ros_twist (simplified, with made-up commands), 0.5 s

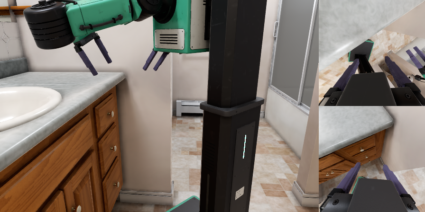R 370 -43 478, 49 29 -82, 29 -94 -16, 70. L 324 219 517, -9 -44 -90, 37 -85 38, 80. Camera -511 600 638, 75 -59 -30, -62 -78 -2

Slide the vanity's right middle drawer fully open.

right_twist: {linear: {x: 0.054, y: 0.059, z: -0.188}, angular: {x: 0.28, y: -0.06, z: 0.41}}
right_gripper: {position: 0.066}
left_twist: {linear: {x: -0.040, y: -0.133, z: -0.140}, angular: {x: 0.18, y: 0.30, z: 0.42}}
left_gripper: {position: 0.080}
